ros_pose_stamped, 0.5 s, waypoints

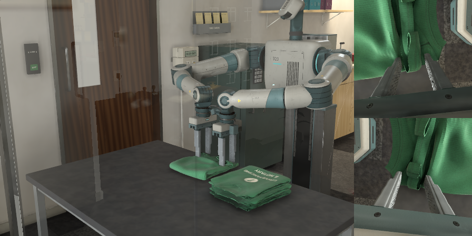R 633 -71 37, 1 0 -100, 100 0 1, 50. L 641 76 36, 0 0 -100, -100 0 0, 51. Base. Camera 1861 1146 610, -64 -73 -23, -75 67 -2
right_pose: {position: {x: 0.6332, y: -0.0714, z: 0.0368}, orientation: {x: 0.706, y: 0.708, z: 0.001, w: 0.003}}
right_gripper: {position: 0.0503}
left_pose: {position: {x: 0.6413, y: 0.0757, z: 0.0357}, orientation: {x: -0.707, y: 0.707, z: 0.000, w: 0.000}}
left_gripper: {position: 0.0510}
base: {forward: 0.0000, left: 0.0000, turn_left: 0.000}

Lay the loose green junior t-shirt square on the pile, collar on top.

right_pose: {position: {x: 0.6316, y: -0.0715, z: 0.0356}, orientation: {x: 0.706, y: 0.708, z: 0.001, w: 0.003}}
right_gripper: {position: 0.0463}
left_pose: {position: {x: 0.6390, y: 0.0749, z: 0.0341}, orientation: {x: -0.707, y: 0.707, z: 0.000, w: 0.000}}
left_gripper: {position: 0.0424}
